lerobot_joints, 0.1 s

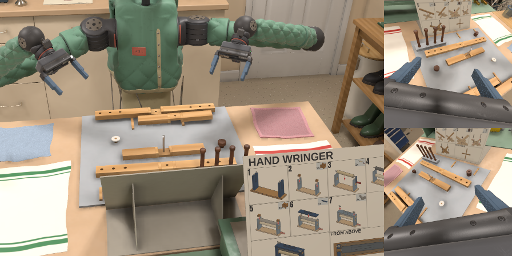R joints 65 62 -32 116 -85 72 7, 730 -301 270, 54 62 -57, 72 -69 -8, 110. L joints 96 69 -69 127 -99 60 30, 698 250 259, 69 -44 -57, -55 -83 -2, 110. Torso joints 501. Base. Camera 2182 -135 1060, -81 14 -56, 15 99 3
{"right_j1.pos": 65.4, "right_j2.pos": 62.1, "right_j3.pos": -31.7, "right_j4.pos": 116.4, "right_j5.pos": -85.3, "right_j6.pos": 71.7, "right_j7.pos": 6.6, "right_grip.pos": 100, "left_j1.pos": 95.6, "left_j2.pos": 69.4, "left_j3.pos": -68.9, "left_j4.pos": 127.4, "left_j5.pos": -99.1, "left_j6.pos": 60.3, "left_j7.pos": 30.3, "left_grip.pos": 100, "t1.pos": 501.0, "forward.pos": 0.0, "left.pos": 0.0, "turn_left.pos": 0.0}

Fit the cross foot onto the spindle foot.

{"right_j1.pos": 65.5, "right_j2.pos": 62.1, "right_j3.pos": -31.7, "right_j4.pos": 116.3, "right_j5.pos": -85.3, "right_j6.pos": 71.8, "right_j7.pos": 6.6, "right_grip.pos": 100, "left_j1.pos": 99.7, "left_j2.pos": 70.3, "left_j3.pos": -76.5, "left_j4.pos": 126.5, "left_j5.pos": -99.0, "left_j6.pos": 58.5, "left_j7.pos": 29.7, "left_grip.pos": 100, "t1.pos": 500.6, "forward.pos": -0.2, "left.pos": 0.0, "turn_left.pos": 0.0}
